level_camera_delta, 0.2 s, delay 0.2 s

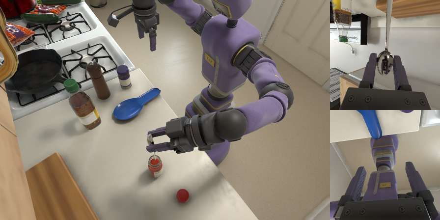R -59 421 568, 0 100 0, -53 0 85, 68. L -27 431 209, -89 45 1, -3 -3 -100, 28. Camera 661, 0 82 57, 100 0 0

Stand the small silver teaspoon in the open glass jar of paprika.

R500500500500500500500 L498518501500500500473
